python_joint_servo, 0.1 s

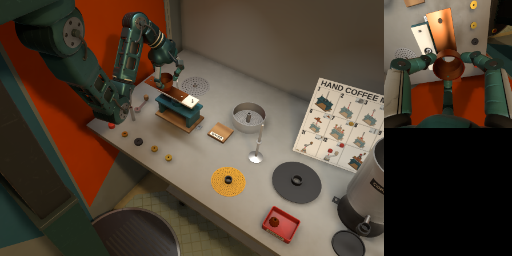R joints -20 12 125 -35 -108 -142, 428 65 1032, 1 1 -100, -80 60 0, 52, tips 0 -32 152, 30 17 152, -31 18 152. Torso joints 790. Base. Camera -157 -611 1774, 48 45 -75, 67 -74 -2
arm.servo_j([-0.354, 0.202, 2.180, -0.604, -1.885, -2.476])
arm.gripper.move(0.052)
arm.move_thumb(0.000, -0.032, 0.152)
arm.move_index(0.030, 0.017, 0.152)
arm.move_middle(-0.031, 0.018, 0.152)
torso.move(0.790)
base.move(0.000, 0.000, 0.000)

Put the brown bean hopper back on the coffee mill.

arm.servo_j([-0.344, 0.353, 2.067, -0.607, -1.916, -2.506])
arm.gripper.move(0.037)
arm.move_thumb(0.000, -0.015, 0.146)
arm.move_index(0.009, 0.005, 0.144)
arm.move_middle(-0.010, 0.005, 0.144)
